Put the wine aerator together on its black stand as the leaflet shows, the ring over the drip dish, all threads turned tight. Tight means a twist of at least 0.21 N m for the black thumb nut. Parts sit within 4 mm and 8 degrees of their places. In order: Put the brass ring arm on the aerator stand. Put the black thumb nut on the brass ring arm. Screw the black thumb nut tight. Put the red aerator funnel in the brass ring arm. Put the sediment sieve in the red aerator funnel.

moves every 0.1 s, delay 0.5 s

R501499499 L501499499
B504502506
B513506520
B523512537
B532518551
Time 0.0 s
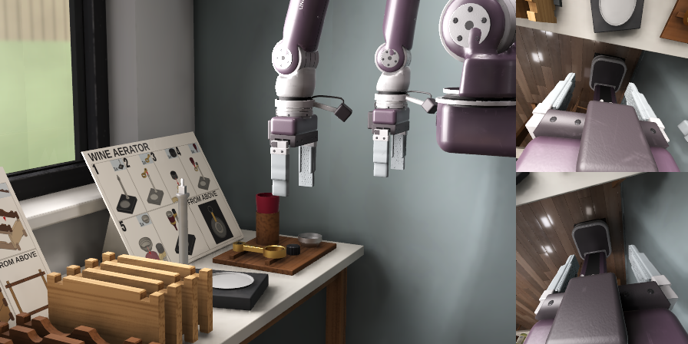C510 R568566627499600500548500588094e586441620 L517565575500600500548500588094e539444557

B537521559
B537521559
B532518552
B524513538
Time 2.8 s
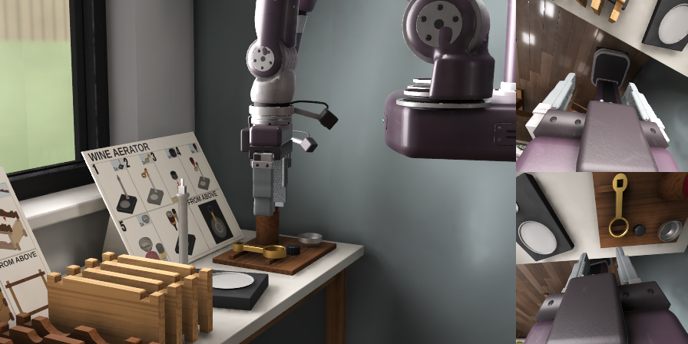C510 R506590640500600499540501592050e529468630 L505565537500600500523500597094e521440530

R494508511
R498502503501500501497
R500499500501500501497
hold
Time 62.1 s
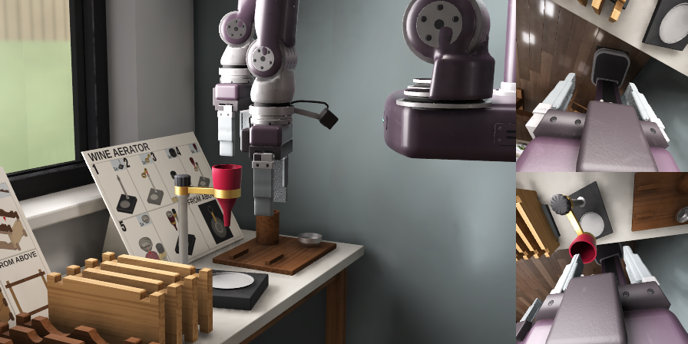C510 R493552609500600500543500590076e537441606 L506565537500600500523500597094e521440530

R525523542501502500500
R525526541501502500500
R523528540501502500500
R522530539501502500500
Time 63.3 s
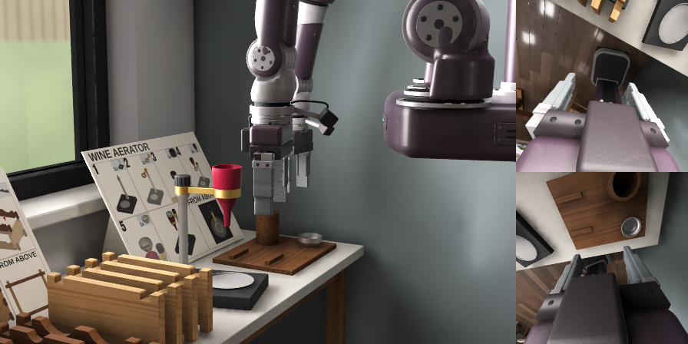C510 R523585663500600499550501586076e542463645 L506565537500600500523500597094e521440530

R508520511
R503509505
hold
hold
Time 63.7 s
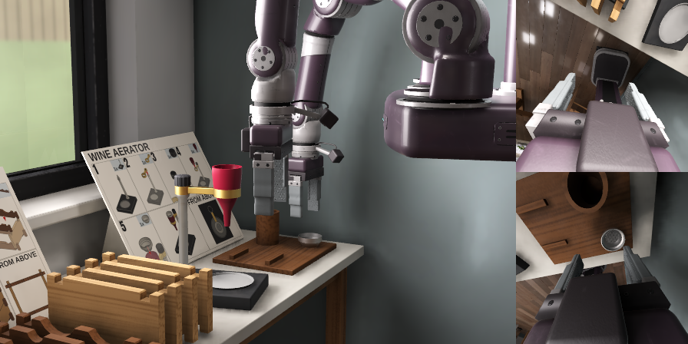C510 R530601675500600499552501585076e545479656 L506565537500600500523500597094e521440530

R501499499
hold
R501501499
R501508499
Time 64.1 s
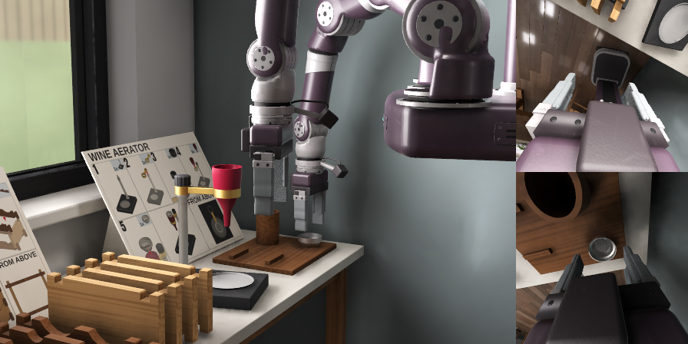C510 R531607678500600499553500585076e546484659 L506565537500600500523500597094e521440530

R501515500
R501517500
R501514499
R501507499
R501501499
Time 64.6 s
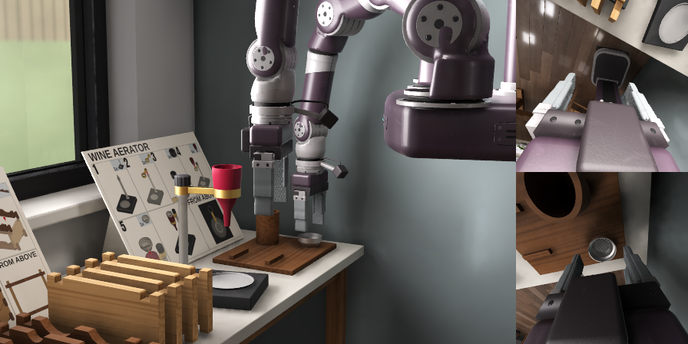C510 R532608678500600500553500585076e546486659 L506565537500600500523500597094e521440530

hold
R501499499500500500460
R500499499500500500460
R500499499500500500460
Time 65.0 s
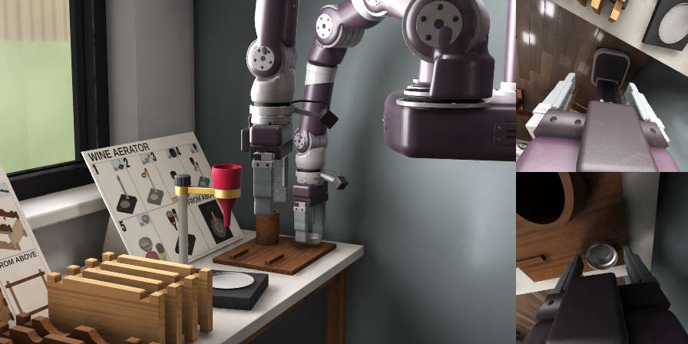C510 R532615678500600500553500585076e545492660 L506565537500600500523500597094e521440530

R501499499501500500490
R501499499501500500490
R501499499500500500490
hold
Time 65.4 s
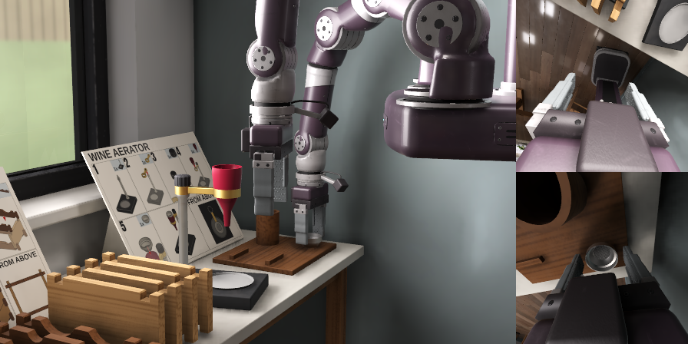C510 R532615678500600500553500585056e545492660 L506565537500600500523500597094e521440530

hold
hold
hold
R500490498
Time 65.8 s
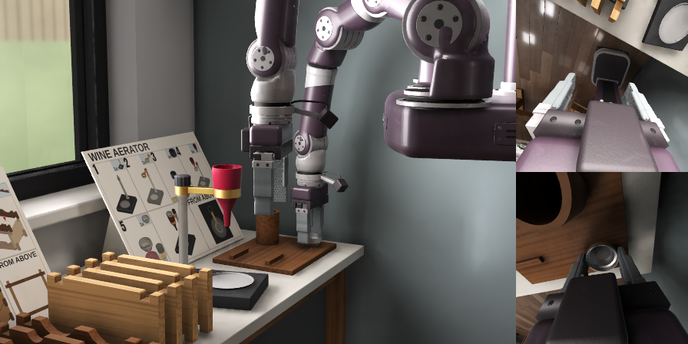C510 R532615678500600500552499585056e545492659 L506565537500600500523500597094e521440530

R498480495
R494470487
R490465478
R486462473
R484462469
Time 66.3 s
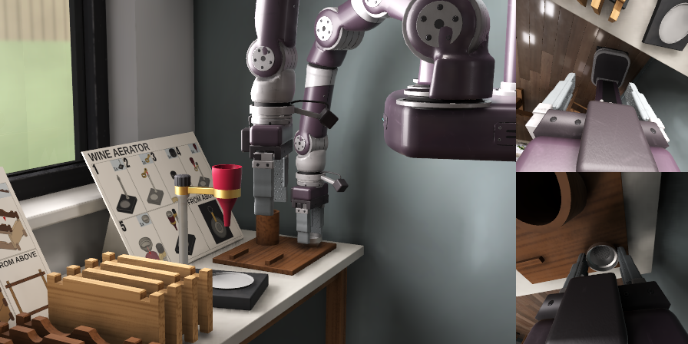C510 R532614678500600500553500585056e545491659 L506565537500600500523500597094e521440530

R482462467
R482462466
R483463466
R482464465
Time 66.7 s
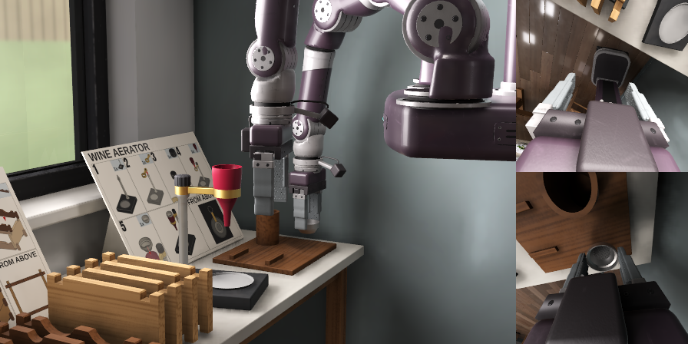C510 R528602672500600501553499585056e542476653 L506565537500600500523500597094e521440530

R481465464
R481466463
R480467463
R480468463
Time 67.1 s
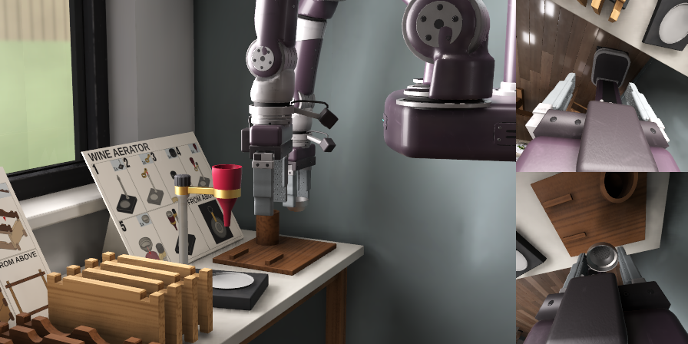C510 R519583656500600501553499585056e539461640 L506565537500600500523500597094e521440530

R480469462
R479471461
R478473459
R478474458
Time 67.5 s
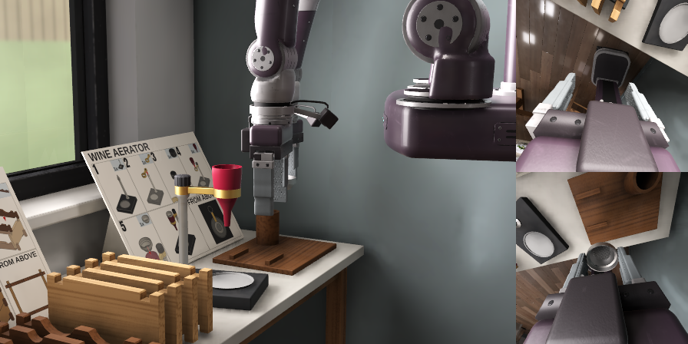C510 R512571642500600501553499585056e539449626 L506565537500600500523500597094e521440530

R477477458
R476481457
R477486458
R479491462
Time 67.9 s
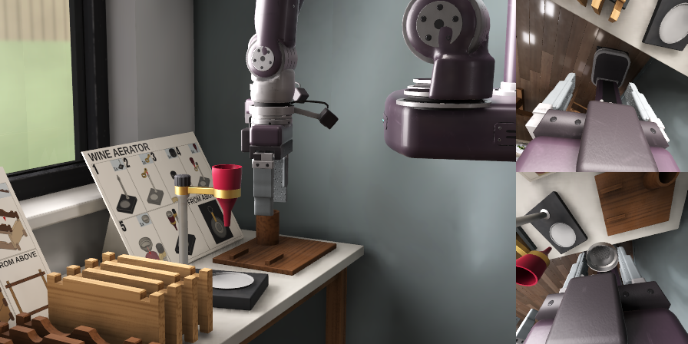C510 R503558626500600501553499585056e539442614 L506565537500600500523500597094e521440530

R484497468
R488500476500500501500
R493501487
hold
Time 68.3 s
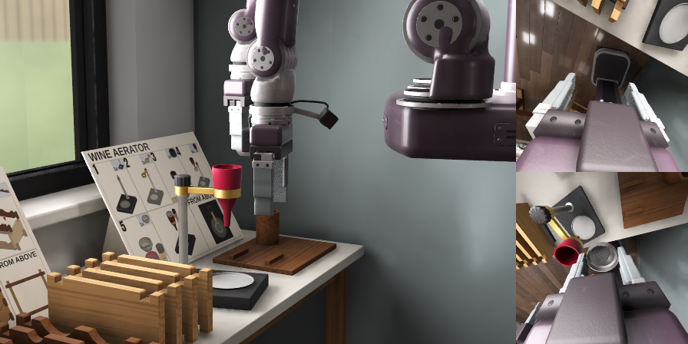C510 R492548606500600500553499585056e538440604 L506565537500600500523500597094e521440530

R501499499
hold
R501500500
R501507501
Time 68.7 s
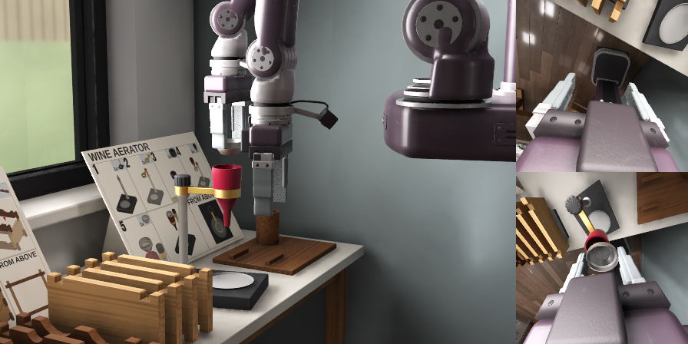C510 R486548596500600501552499585056e535442598 L506565537500600500523500597094e521440530

R501514501
R501516500
R501515500
R502513500
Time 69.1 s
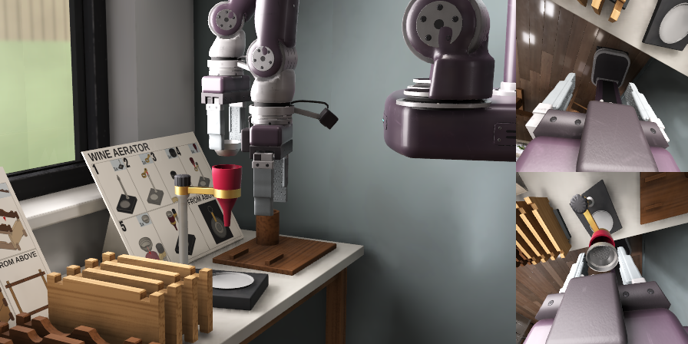C510 R486548595500600500552500585056e535442598 L506565537500600500523500597094e521440530

R502509500
R501504500
R501501500
hold
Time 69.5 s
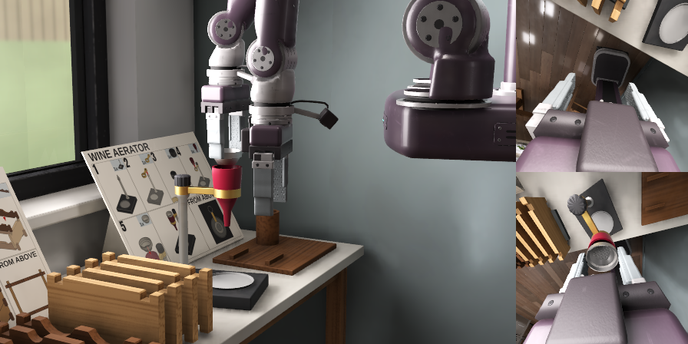C510 R486554596500600500553500585056e532446598 L506565537500600500523500597094e521440530

hold
R501501500500500500520
hold
hold
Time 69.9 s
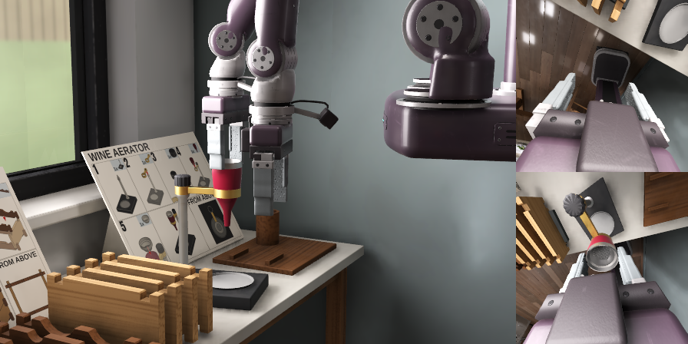C510 R486557596500600500552500585056e531448598 L506565537500600500523500597094e521440530

hold
R501493500
R502484500
R507479501
R515478501
